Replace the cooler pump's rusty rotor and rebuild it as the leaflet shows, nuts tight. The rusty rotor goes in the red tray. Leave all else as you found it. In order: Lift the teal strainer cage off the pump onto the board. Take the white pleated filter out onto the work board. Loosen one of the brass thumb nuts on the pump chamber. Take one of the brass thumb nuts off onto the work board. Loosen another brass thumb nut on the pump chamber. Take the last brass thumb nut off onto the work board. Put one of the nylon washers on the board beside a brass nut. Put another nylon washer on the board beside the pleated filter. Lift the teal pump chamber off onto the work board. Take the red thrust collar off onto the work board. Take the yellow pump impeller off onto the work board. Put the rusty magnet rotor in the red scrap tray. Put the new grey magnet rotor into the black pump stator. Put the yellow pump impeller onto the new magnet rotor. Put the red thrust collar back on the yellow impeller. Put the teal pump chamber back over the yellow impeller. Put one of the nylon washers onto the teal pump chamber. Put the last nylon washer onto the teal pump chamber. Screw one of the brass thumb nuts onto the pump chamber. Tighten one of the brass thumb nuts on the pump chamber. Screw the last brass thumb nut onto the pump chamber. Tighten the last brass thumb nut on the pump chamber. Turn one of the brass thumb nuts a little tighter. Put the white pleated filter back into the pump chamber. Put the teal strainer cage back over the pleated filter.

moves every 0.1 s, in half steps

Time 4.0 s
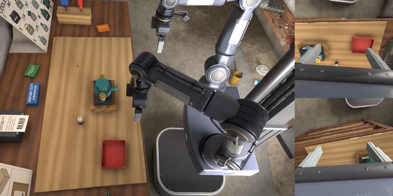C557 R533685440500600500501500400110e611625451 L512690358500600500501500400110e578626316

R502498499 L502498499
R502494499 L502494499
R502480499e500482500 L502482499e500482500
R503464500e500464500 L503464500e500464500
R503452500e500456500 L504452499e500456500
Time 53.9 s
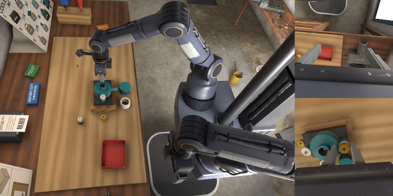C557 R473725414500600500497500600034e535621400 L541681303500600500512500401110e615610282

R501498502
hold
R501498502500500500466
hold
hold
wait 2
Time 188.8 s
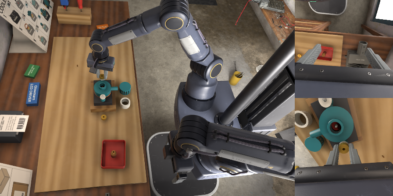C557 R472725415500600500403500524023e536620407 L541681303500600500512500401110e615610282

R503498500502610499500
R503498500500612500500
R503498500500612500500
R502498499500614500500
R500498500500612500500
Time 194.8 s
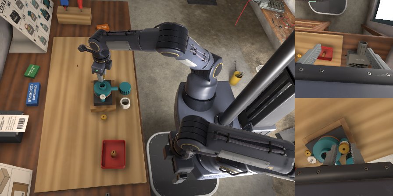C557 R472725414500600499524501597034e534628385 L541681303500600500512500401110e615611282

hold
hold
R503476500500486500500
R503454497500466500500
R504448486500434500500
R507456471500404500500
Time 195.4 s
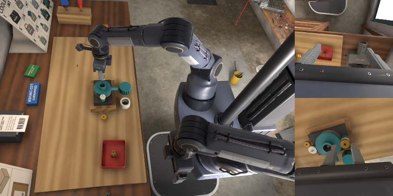C557 R473717413500600499498501600034e538624387 L541681303500600500512500401110e615611282

R506464458500390500500
R507476452500390500500
R508486448500390500500
R510494447500392500500
R509500445500392500500
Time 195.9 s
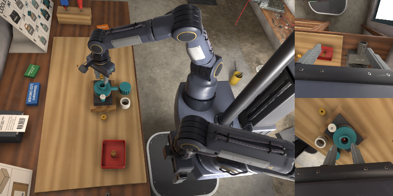C557 R474712400500600500412500547034e544617394 L541681303500600500512500401110e615611282

R509506445499388498500e499498508
R508514448499390498500
R508520448500390500500
R508526451500390500500
R508532457500392500500
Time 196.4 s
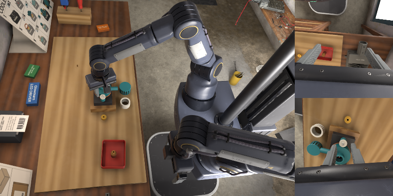C557 R476716385501600501416501446034e542617396 L541681303500600500512500401110e615611282

R506536461500392500500
R507540465499390498500
R505546469497388500500
R505548475498392501500
R504552480500388500500
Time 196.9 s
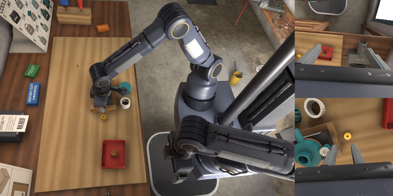C557 R477728375500600501505501400034e535622400 L541681303500600500512500401110e615611282

R504552486500388500500
R503552492498392501500
R502548496498404501500
R502530499500440500500
R503508500500480500500
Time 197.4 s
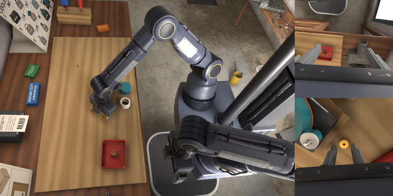C557 R477741373499600500580501440034e526629404 L541681303500600500512500401110e615611282

hold
hold
R501514502
R500528503
R500530503
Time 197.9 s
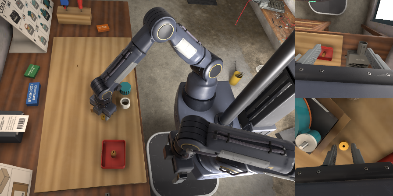C557 R478743373499600500581501441034e525631404 L541681303500600500512500401110e615611282

R500522500
R503512500
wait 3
R501498502500500500466
hold
hold
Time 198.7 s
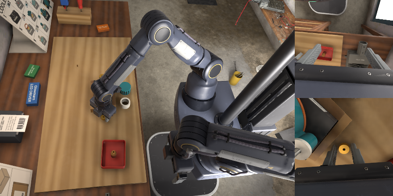C557 R478748373499600500581501441034e523632403 L541681303500600500512500401110e615611282

hold
hold
hold
R501488502500486500500
R501468502500462500500
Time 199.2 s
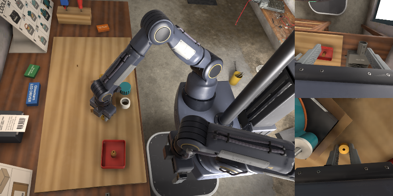C557 R478747373499600500583501444023e524632403 L541681303500600500512500401110e615611282

R501454502500434500500
R501450504500410500500
R500450506500396500500
R499450508500394500500
R500450513500392500500
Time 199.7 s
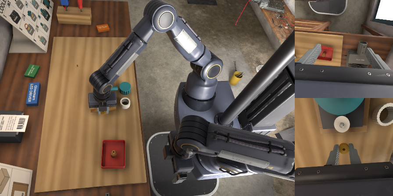C557 R477734374499600500597501525023e526628415 L541681303500600500512500401110e615611282

R502452514499394498500
R500452518499392498500
R500456524500394500500
R498460528500394500500
R496464532500394500500
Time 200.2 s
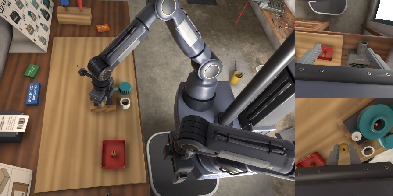C557 R477721380500600499528500596023e528628428 L541681303500600500512500401110e615611282

R496472538500394500500
R496482545500392500500
R498498538500412500500
R500520518500450500500
R501524504500480500500
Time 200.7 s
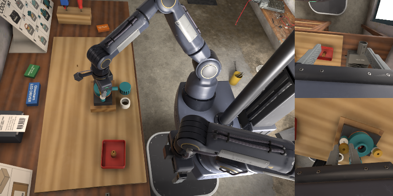C557 R476719389501600500450500587023e528630437 L541681303500600500512500401110e615611282

R503512500
hold
hold
hold
R500500500
R500504500
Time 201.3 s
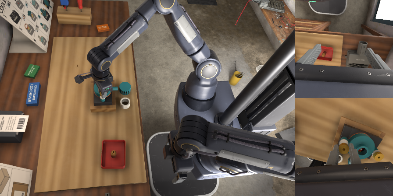C557 R476721389501600500448500585023e528631437 L541681303500600500512500401110e615611282

R501512502
R503516500
R503510500
hold
R501502502
hold
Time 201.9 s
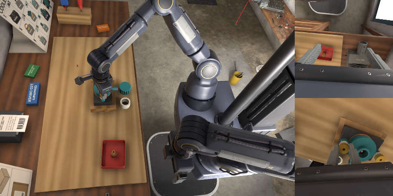C557 R476724389501600500448500585023e527632437 L541681303500600500512500401110e615611282

R501502502500506500500
R501502502500546500500
R501502502500590500500
R501502502500610500500
R501502502500614500500
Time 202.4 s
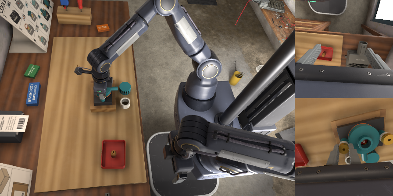C557 R475724389501600499511501599022e528629434 L541681303500600500512500401110e615611282

R503502500500612500500
R503502500500614500500
R503502500500614500500e511482467
R502502499500612500500
R502502499500614500500
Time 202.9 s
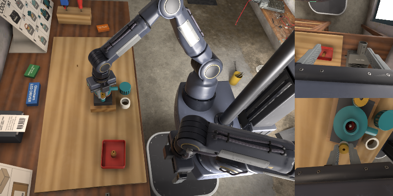C557 R476724389500600499592500538022e531625427 L541681303500600500512500401110e615611282

R500502500500614500500
R500502500500612500500
R500502500501614502500
R500500500501614502500
R500500500500616500500
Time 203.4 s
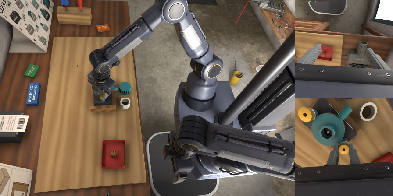C557 R476724389499600500584501446022e534621418 L541681303500600500512500401110e615611282

R500500500500612500500
R500500500501614502500
R500500500501616502500
R500500500500616500500
R501500502501612502500
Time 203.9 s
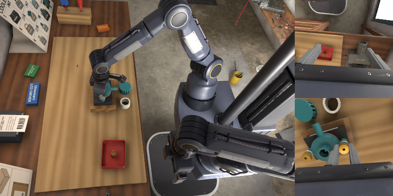C557 R476724389500600501482501402022e536620409 L541681303500600500512500401110e615611282

R501500502501612502500
R501500502501612502500
R501500502501612502500
R501500502500610500500
R501500502500610500500
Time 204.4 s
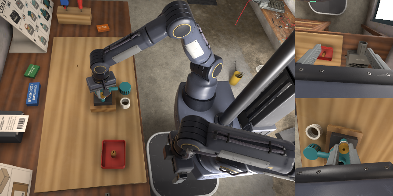C557 R476724388501600500405501468022e538620399 L541681303500600500512500401110e615611282

R501500502500610500500
R501500502502614499500e508510448
R501500502502610499500
R501500502502612499500
R504500502502614499500
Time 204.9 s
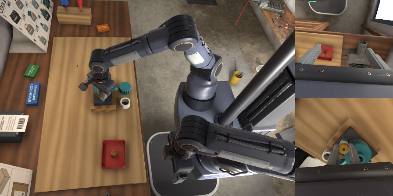C557 R475724389501600500426501567022e540622387 L541681303500600500512500401110e615611282

R504500502500610500500
R504500502500612500500
R503500500502604499512e504524449
R503500500502566499500
R503500500500522500500
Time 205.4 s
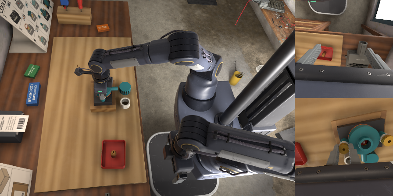C557 R476724389500600499499501600025e542626376 L541681303500600500512500401110e615610282

hold
hold
hold
R501498502500492500500
R501498502500452500500
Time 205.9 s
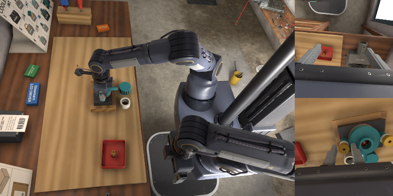C557 R476724388501600499497501600034e542626376 L541681303500600500512500401110e615610282

R501498502500410500500
R503500503500390500500
R503500503500390500500
R501498502500388500500e493488538
R501498502500386500500
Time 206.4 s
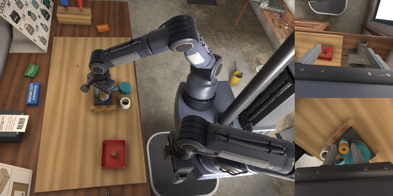C557 R476724389501600500415501553034e540622386 L541681303500600500512500401110e615610282

R501498502499390498500
R501498502499390498500
R501498502498388501500
R503498503498390501500
R501498502500388500500
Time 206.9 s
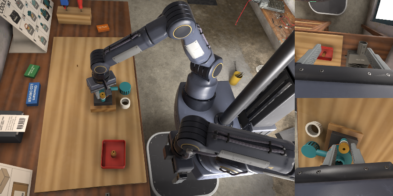C557 R476724389500600501418501443034e538619398 L541681303500600500512500401110e615611282

R501500502500386500500
R501500502500386500500
R503498500500386500500
R502498499500388500500
R501498502500390500500
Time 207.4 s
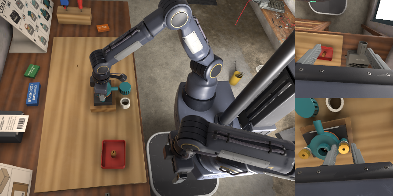C557 R476724389499600501502501400034e536619409 L541681303500600500512500401110e615611282

R501498502500390500500
R503498500500390500500
R503500500500386500500
R501500502500388500500
R501498502500388500500
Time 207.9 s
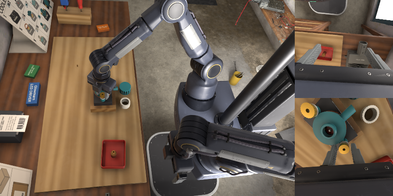C557 R476724389499600500593501463034e534621419 L541681303500600500512500401110e615611282

R500498500500390500500
R502498499500388500500
R503498500500388500500
R501498502500390500500e493510522
R501500502500388500500
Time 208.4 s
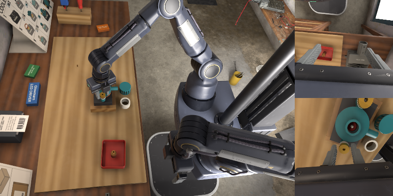C557 R475724389500600500584501555034e531624427 L541681303500600500512500401110e615610282

R503500500500388500500
R503498500500390500500
R503498500500388500500
R503500500499390498500
R503500500499388498500
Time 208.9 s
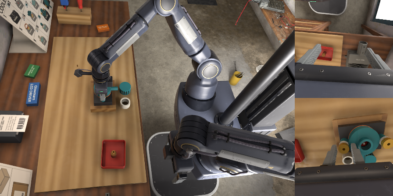C557 R476724389501600500491500600034e528629433 L541681303500600500512500401110e615610282

R501498502498398501500
R501498502498434501500
R503500500500476500500
hold
hold
R501498502500502500466
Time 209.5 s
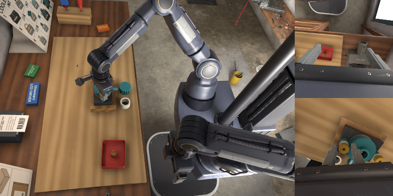C557 R476724389501600500444501583034e527631437 L541681303500600500512500401110e615610282

hold
hold
hold
hold
hold
R503498500500508500500
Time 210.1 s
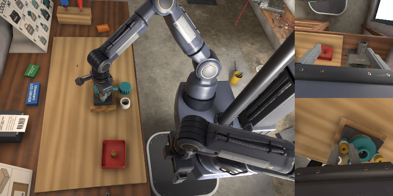C557 R476724389501600500445501583023e527631436 L541681303500600500512500401110e615610282

R503500500500548500500
R503500500500590500500
R503500500500608500500
R501500502500612500500
R501500502500612500500
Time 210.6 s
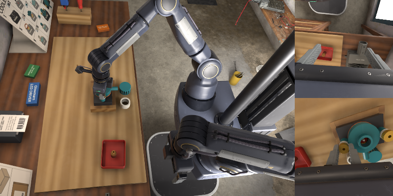C557 R476724389500600499520501598023e529627432 L541681303500600500512500401110e615610282

R501500502500612500500
R501500502500612500500
R501500502500612500500
R501500502500616500500
R501500502502614499500
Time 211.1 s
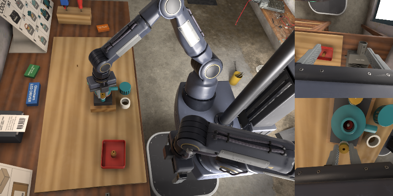C557 R476724389499600499592501539023e532623425 L541681303500600500512500401110e615610282

R501500502502614499500
R501500502500612500500
R501500502500612500500
R501500502500612500500
R501500502500612500500
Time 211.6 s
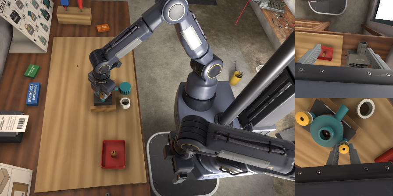C557 R476724389499600500571501429023e534621416 L541681303500600500512500401110e615610282

R501500502500614500500
R501500502500612500500e509496455
R501500502500614500500
R501500502502614499500
R501500502502614499500
